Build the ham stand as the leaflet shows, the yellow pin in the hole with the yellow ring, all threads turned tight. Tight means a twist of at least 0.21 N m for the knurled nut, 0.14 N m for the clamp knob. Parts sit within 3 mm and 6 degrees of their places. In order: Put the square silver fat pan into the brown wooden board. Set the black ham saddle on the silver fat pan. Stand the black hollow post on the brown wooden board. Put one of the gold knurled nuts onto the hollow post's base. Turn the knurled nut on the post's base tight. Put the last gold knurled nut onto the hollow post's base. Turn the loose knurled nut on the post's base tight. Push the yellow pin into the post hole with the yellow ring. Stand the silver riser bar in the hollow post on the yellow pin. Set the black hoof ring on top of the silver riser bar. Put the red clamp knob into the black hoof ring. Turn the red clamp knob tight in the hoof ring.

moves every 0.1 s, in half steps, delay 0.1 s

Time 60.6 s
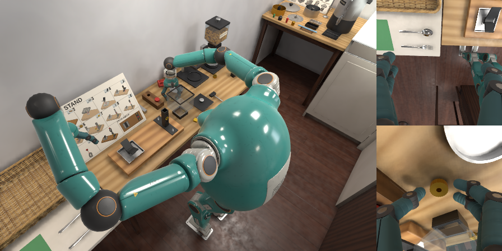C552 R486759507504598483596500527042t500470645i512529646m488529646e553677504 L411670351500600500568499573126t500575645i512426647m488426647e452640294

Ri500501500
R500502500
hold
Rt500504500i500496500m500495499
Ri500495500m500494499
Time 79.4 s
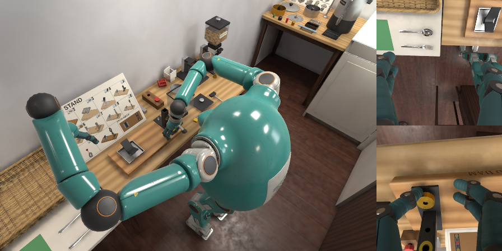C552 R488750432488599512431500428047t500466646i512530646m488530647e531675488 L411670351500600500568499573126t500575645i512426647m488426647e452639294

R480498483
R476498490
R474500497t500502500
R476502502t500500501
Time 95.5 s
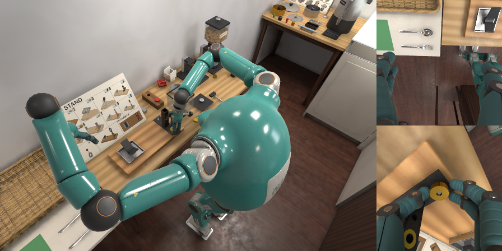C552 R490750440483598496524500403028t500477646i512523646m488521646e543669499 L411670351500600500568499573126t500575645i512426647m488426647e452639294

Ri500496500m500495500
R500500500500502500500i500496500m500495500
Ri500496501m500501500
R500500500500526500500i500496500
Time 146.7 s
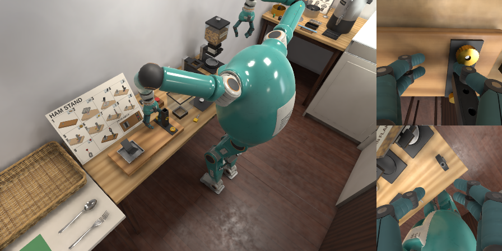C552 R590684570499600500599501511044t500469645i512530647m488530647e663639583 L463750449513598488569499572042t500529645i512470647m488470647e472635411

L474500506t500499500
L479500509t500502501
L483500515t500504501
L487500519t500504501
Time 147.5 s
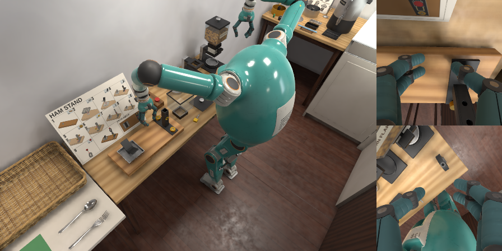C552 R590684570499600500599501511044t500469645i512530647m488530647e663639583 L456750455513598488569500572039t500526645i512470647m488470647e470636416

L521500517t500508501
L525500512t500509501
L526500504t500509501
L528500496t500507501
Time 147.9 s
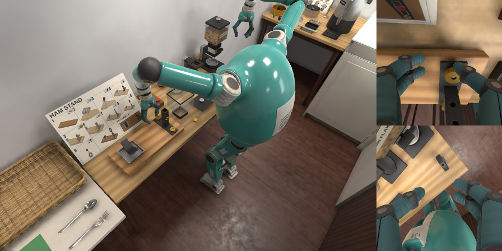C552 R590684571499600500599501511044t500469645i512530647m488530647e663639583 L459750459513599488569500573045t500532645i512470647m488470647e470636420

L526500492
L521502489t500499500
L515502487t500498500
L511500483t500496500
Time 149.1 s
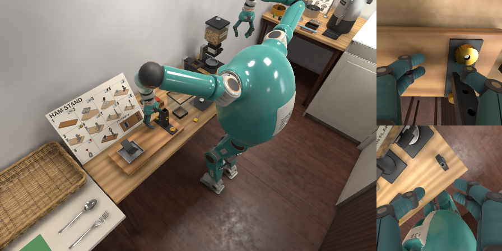C552 R590684570499600500599501511044t500469645i512530647m488530647e663639583 L463750449513598488569500572043t500530646i512470647m488470647e472635411

L472500504
L477500512t500501500
L481500515t500502500
L485502521t500503500
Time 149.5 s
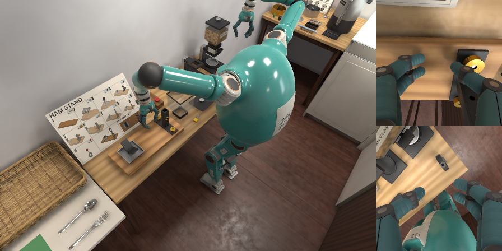C552 R590684570499600500599501511044t500469645i512530647m488530647e663639583 L457750450513598488569500572039t500527645i512470647m488470647e471635412

L491502523t500504501
L500500524
L508500524t500505501e497504514
L513500521t500506501
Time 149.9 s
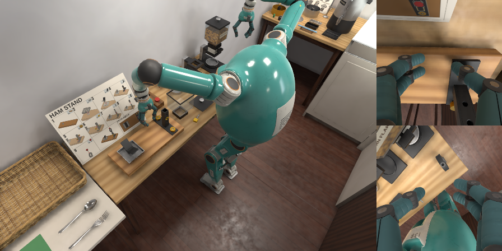C552 R590684570499600500599501511044t500469645i512530647m488530647e663639583 L456750455512599488569500572039t500527645i512470647m488470647e470636417

L519500517t500507501
L523500511t500508501
L526500504t500508501
L528502498t500507501
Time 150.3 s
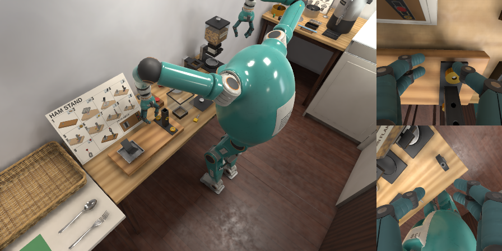C552 R590684571499600500599501511044t500469645i512530647m488530647e663639583 L459750459512599489569500572043t500531645i512470647m488470647e470636419

L526502492t500504501
L521500489
L517500485t500499500
L513500483t500497500
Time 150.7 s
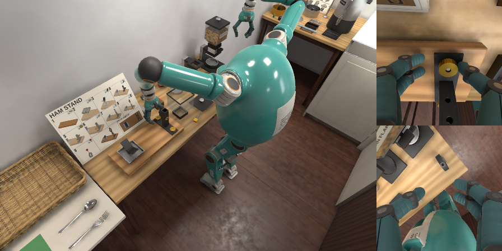C552 R590684570499600500599501511044t500469645i512530647m488530647e663639583 L464750457512599488569500572050t500537646i512470647m488470647e471634418

L507500482t500496500
L503500480t500495499
L499502478t500493499
L493502478t500493499
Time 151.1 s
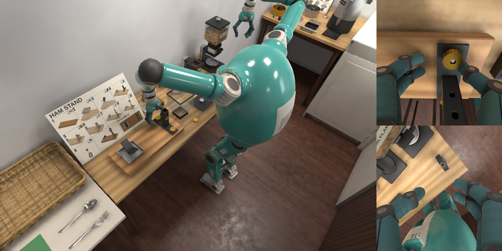C552 R590684571499600500599501511044t500469645i512530647m488530647e663639583 L466750453513599488569500572049t500536646i512470647m488470647e471634415

L485500479t500492499
L479500483t500491499
L473500490t500490498
L472498496
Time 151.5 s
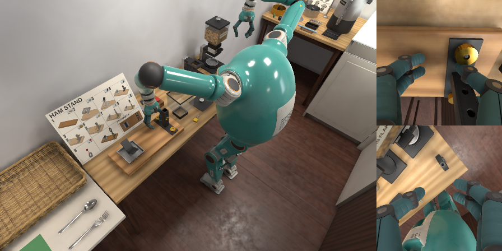C552 R590684570499600500599501511044t500469645i512530647m488530647e663639583 L463750449513598488570500572044t500531646i512470647m488470647e472635412

L480490495t500497499
L494482494t500501500
L509478511t500503501
L520480535t500504501
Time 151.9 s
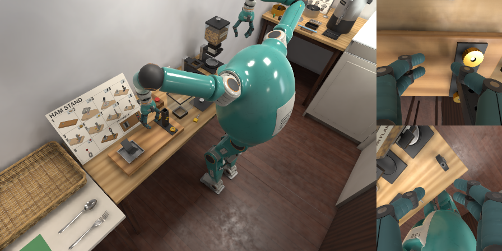C552 R590684571499600500599501511044t500469645i512530647m488530647e663639583 L460748448513599488569500572040t500527644i512470647m488470647e472635409

L528494554
L532508558500492500500
L520514537500458500500
L507514512500422498500t500501500
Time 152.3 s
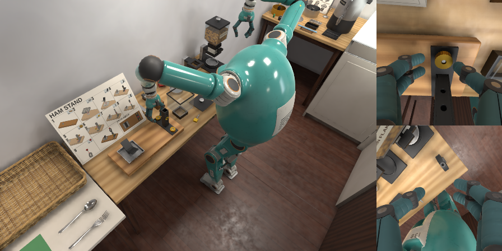C552 R590684571499600500599501511044t500469645i512530647m488530647e663639583 L466747459513599489565500576043t500530645i512470647m488470647e472632418

L500514498500406498500
L500514496500408500500
L500508498500442500500
L500502500500480500500
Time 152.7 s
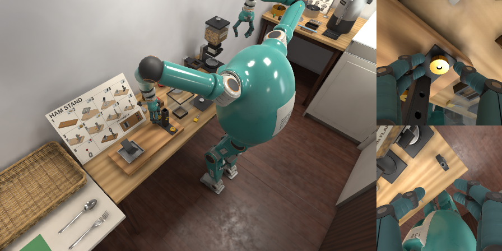C552 R590684570499600500599501511044t500469645i512530647m488530647e663639583 L466750459517598499505500600044t500531645i512470647m488470647e471633418

hold
hold
L496500496500542500500
L491502493500584500500
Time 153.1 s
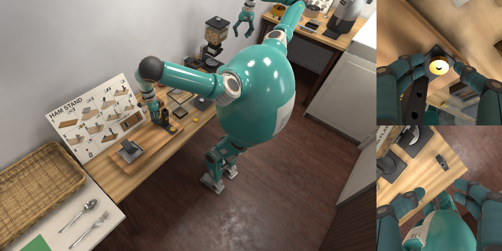C552 R590684570499600500599501511044t500469645i512530647m488530647e663639583 L466750459517599499506500600044t500531645i512470647m488470647e472633417

L489502491500598500500
L491502489500592500500e496508502
L499500486500558500500
L507500482500520500500
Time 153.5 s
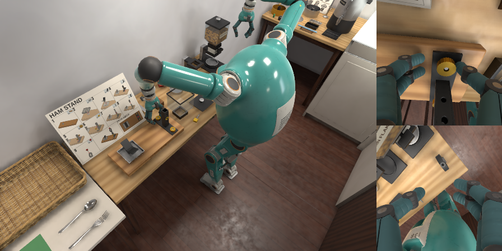C552 R590684571499600500599501511044t500469645i512530647m488530647e663639583 L464750457513598488567500574046t500534646i512470647m488470647e471634419

L505500478t500496500
L500502476
L496502474t500494499
L490502477t500492499
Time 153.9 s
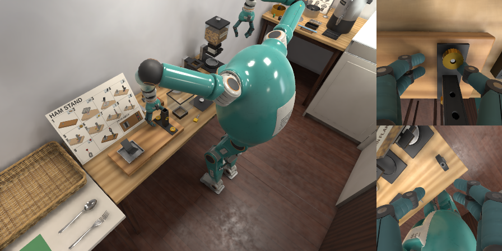C552 R590684571499600500599501511044t500469645i512530647m488530647e663639583 L466750453513598488570500572049t500536646i512470647m488470647e471634415

L483500479
L477500485t500491499
L471500492
L474500498t500497499
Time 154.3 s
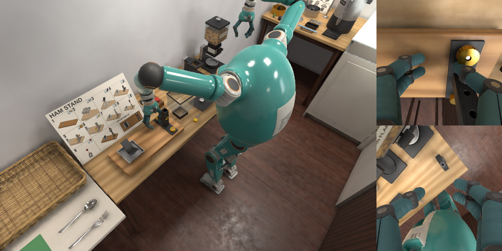C552 R590684570499600500599501511044t500469645i512530647m488530647e663639583 L463750449513598488570500571041t500528645i512470647m488470647e471635411

L474500508
L479500511t500502500
L482492505t500504501
L492484499t500504501
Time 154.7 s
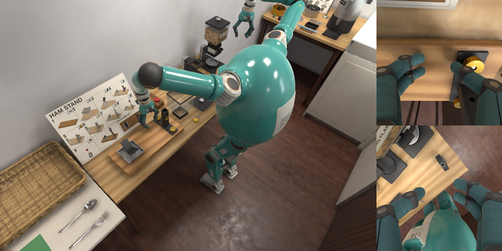C552 R590684571499600500599501511044t500469645i512530647m488530647e663639583 L457750450513598488570500572040t500527645i512470647m488470647e471636413

L511478511t500503501
L532480528t500502500
L545492545
L551506551500494500500
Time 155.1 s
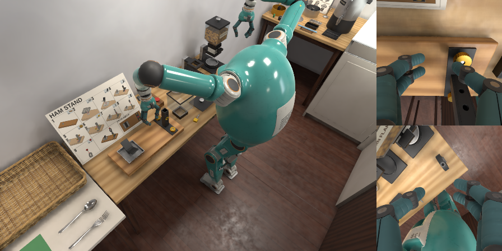C552 R590684570499600500599501511044t500469645i512530647m488530647e663639583 L462746455512599488569500572043t500530645i512470647m488470647e472633415

L532514532500458500500
L511514509500422500500
L500516498500404498500
L498514498500408498500
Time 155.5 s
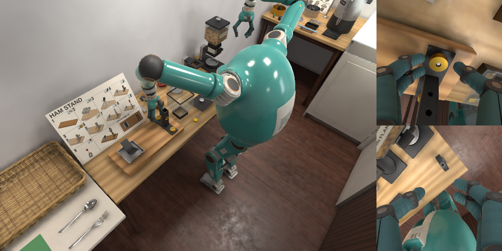C552 R590684571499600500599501511044t500469645i512530647m488530647e663639583 L467749459516599493537500593043t500531645i512470647m488470647e471633419

L498508498500442500500
L500502500500480500500
hold
L500500500500500500500e500502494
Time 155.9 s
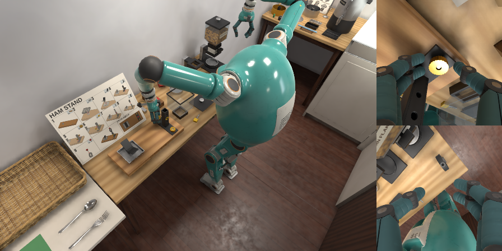C552 R590684571499600500599501511044t500469645i512530647m488530647e663639583 L466750459518598500502500600043t500531645i512470647m488470647e471633417

Le500502496
hold
Lt500496500i500504500m500504500
L500500498i500505500m500505500
L500498498t500496500i500505500m500505500
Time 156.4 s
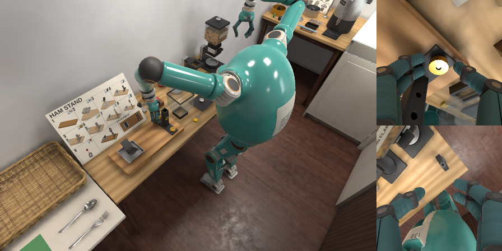C552 R590684570499600500599501511044t500469645i512530647m488530647e663639583 L466750459517598500502500600042t500530645i512471647m488471647e471633417

Lt500496500i500505500m500505500
L500498500500502500500t500496500i500505500m500505500
Lt500496500i500505500m500505500
Lt500496500i500505500m500505500
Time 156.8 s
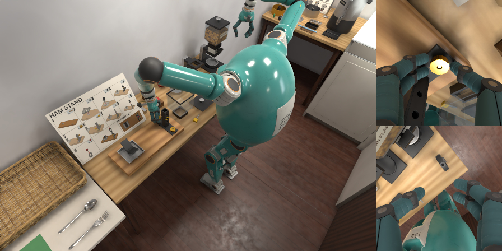C552 R590684570499600500599501511044t500469645i512530647m488530647e663639583 L466750459517598500503500600030t500524645i512477646m488477646e471633417

L498500500500502502500t500499500i500505500m500505500
Lt500501500i500505500m500505500
L500500500500502500500t500495499i500503499m500503499
L500500502500508500500t500484494i500510496m500509496
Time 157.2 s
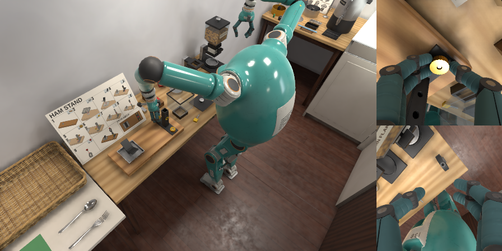C552 R590684570499600500599501511044t500469645i512530647m488530647e663639583 L466750459517599499504500600025t500524646i512482647m488482647e472633417

L500500502500546500500t500474489i500517493m500516493
L500500502500588500500t500473487i500520491m500519491
L500500502500610500500m500520492
L502500500500616500500t500474488i500520492
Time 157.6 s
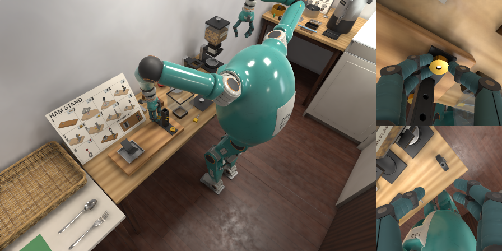C552 R590684571499600500599501511044t500469645i512530647m488530647e663639583 L466750459516599494537500593020t500520645i512483646m488483646e471633419

L502500500500616500500
L502500500500614500500e499502508
L502500500502616500500
L502500498502608500500
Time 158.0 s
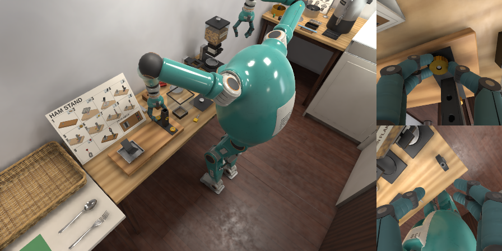C552 R590684571499600500599501511044t500469645i512530647m488530647e663639583 L467750460505598483595500532020t500520645i512483646m488483646e471634423

L500500500500568500500
L500500502500524500500
hold
hold
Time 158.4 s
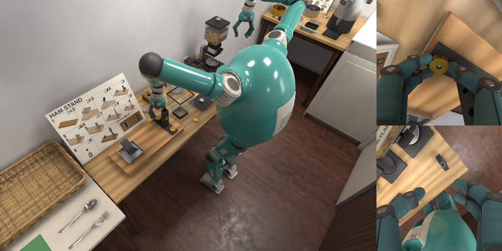C552 R590684570499600500599501511044t500469645i512530647m488530647e663639583 L467750459496598483598500480019t500520645i512482646m488485646e471633424

Lt500480492i500516494m500513495
Lt500493498i500506499m500504499
L500500504500498500500t500501500i500499500m500499500
L500500504500492500500t500502500i500498500m500498500
L500500502500460500500t500503500i500497500m500497500
L498500500500428498500t500503500i500496500m500497500
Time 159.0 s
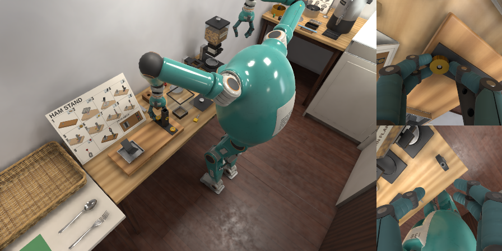C552 R590684570499600500599501511044t500469645i512530647m488530647e663639583 L467750459497598483599501486025t500523645i512480647m488482646e471633424

L498500500500412498500t500507500i500493500m500491500
L498500498500408500500m500491500
L498500498500410500500t500502500m500494500
L498500500500416500500i500498500
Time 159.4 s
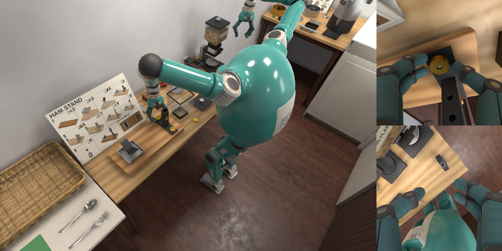C552 R590684571499600500599501511044t500469645i512530647m488530647e663639583 L466750459508598485587500549038t500529645i512474647m488474647e471634423

L500500500500448500500
L500500500500482500500
hold
L500500500
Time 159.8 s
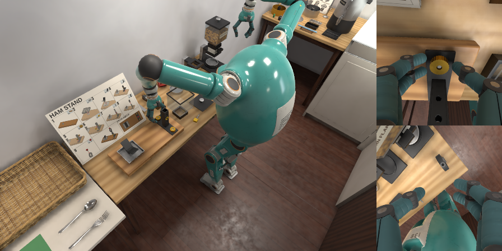C552 R590684571499600500599501511044t500469645i512530647m488530647e663639583 L466750459512599488567500574039t500528645i512473647m488473647e471634421

Lt500497500i500505500m500504500
Lt500496500m500505500
L500498500t500496500i500505500m500505500
Lt500496500i500505500m500505500
Lt500496500i500500499m500505500
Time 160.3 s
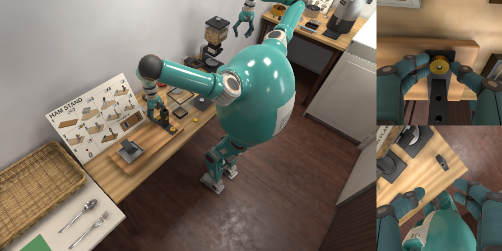C552 R590684570499600500599501511044t500469645i512530647m488530647e663639583 L466750459512599488568500574028t500524645i512478647m488478647e471634421

Lt500496500i500499500m500505500
L500500500500502498500t500501500m500505500
Lm500502500
L500500500500502500500t500491497i500507498m500507498
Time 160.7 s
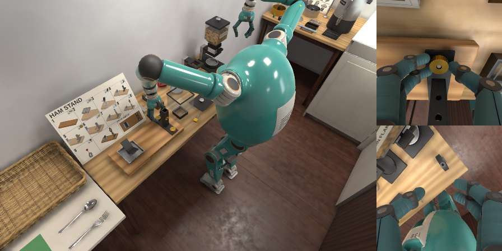C552 R590684571499600500599501511044t500469645i512530647m488530647e663639583 L466750459513598488568500573026t500523645i512478647m488482647e471634421

Lt500483494i500512496m500511495
L500500500500506500500t500487496i500509497m500509496
L500500500500528500500t500487496i500507498m500511496
L500500500500552500500t500484494i500509497m500513495
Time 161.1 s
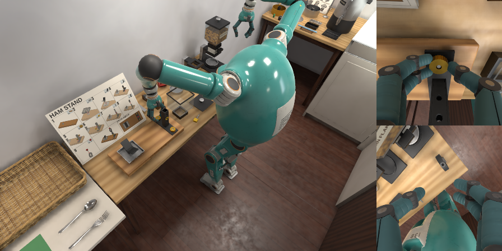C552 R590684571499600500599501511044t500469645i512530647m488530647e663639583 L467750459512598488572500570021t500520645i512482645m488483646e471634421

L500500500500566502500t500482493i500512496m500515494
L500500502502566502500t500479491i500514495m500516494e500500504
L500500500500544500500t500477490i500516494m500518493
Lt500475488i500520492m500517492
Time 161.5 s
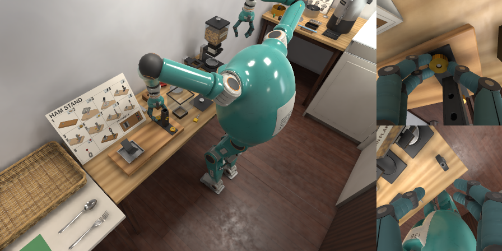C552 R590684570499600500599501511044t500469645i512530647m488530647e663639583 L467750459506598483595500532019t500520645i512481646m488486646e471634423

L498500506500504500500t500475488m500516493
hold
L496498506502504500500
L498498506502524500500
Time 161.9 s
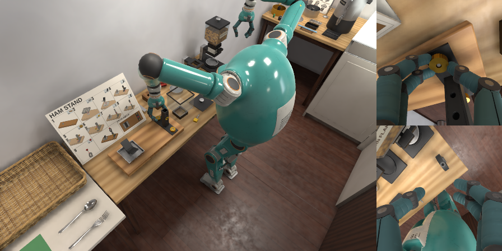C552 R590684570499600500599501511044t500469645i512530647m488530647e663639583 L467750459505598483596500528019t500519644i512481646m488487645e471634423

L498500506502540500500
L498500506502532500500
hold
hold
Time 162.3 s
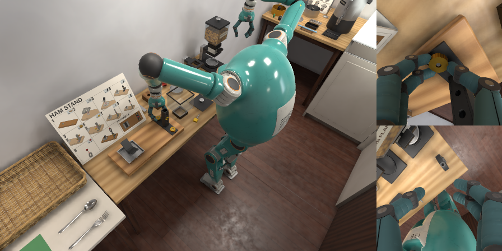C552 R590684570499600500599501511044t500469645i512530647m488530647e663639583 L467750458502598482600500509018t500519644i512480646m488487645e471633423

L499498508502524500500i500522492m500514494
L499498508502544502500
L499498510502534502500
Li500523491m500510496
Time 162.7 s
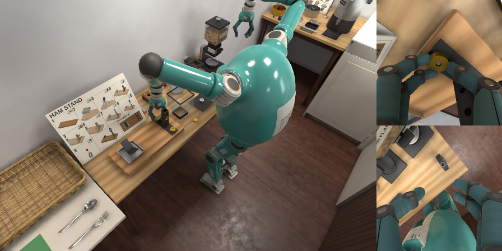C552 R590684570499600500599501511044t500469645i512530647m488530647e663639583 L467750458498598482599500490016t500518644i512480646m488490645e471633423

hold
hold
R473508486500536506500t500505500i500495500m500495500 Lt500488495i500513496m500504498
R444518468499572512500 L499498514502500500500t500499500i500501500m500500499
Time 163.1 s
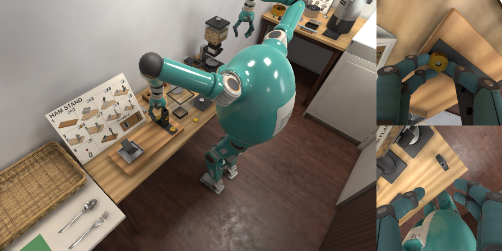C552 R589684570499600501600501507044t500469645i512530647m488529647e663639583 L467750458498598482599500488016t500518644i512479646m488490645e471633423

R429522461497588516500t500505500i500495500m500495500 Lt500501500i500499500m500499500
R429520459495592518500i500497499m500497499 L499498512502498500500t500502500i500498500m500498500
R429520459491592519500i500498500m500498500 Lt500503500i500497500m500497500
R431522458489590519500t500503499i500497499m500497499e422510527 Lt500508500i500492500m500487500
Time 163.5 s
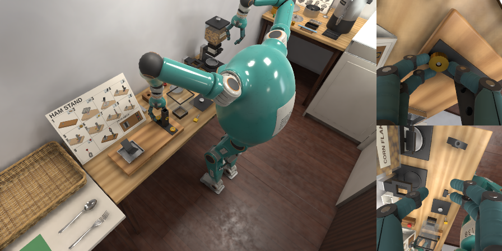C552 R572689560486599504578513439032t500475645i512524646m488524646e645644593 L467750458498598482599500489024t500522645i512477646m488486646e471633424

R431522459487590521500t500501500i500500501m500500501e419504519 L501480508502498500500t500512500m500482500
R429520457485592521500e415504518 L500446506i500496500m500482500
R431518455481592521500m500501500 L498418506504500500500t500503501m500491501
R429520455478592524500 L499400512508500497500m500499501
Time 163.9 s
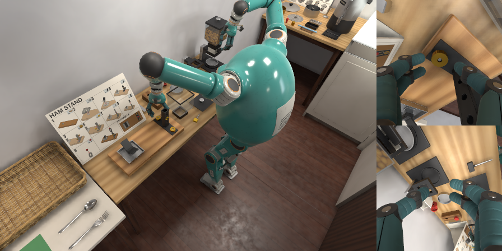C552 R558693552476597507528514405031t500476645i512524647m488524647e631645596 L467742460498599484599501489046t500533645i512471647m488469646e472631420

R427522455474592524500t500499500i500499499 L499390508510500497500i500499500
R425522455472594524500 L499386486510500499500m500502500
R435520460473580522500 L502384464510500499500
R466510476485544513500 L503386454510498499500
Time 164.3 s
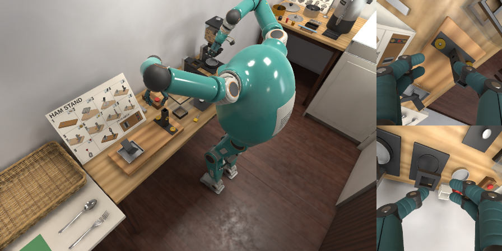C552 R542698542465593509461495408031t500475645i512523646m488523646e609648597 L467718460499600492599500489044t500531646i512470647m488470647e478628400

L505384456508498497500
R502500502500502502500 L506382466508500497500
L505398478506500500500e506530476
R500500502 L501446488
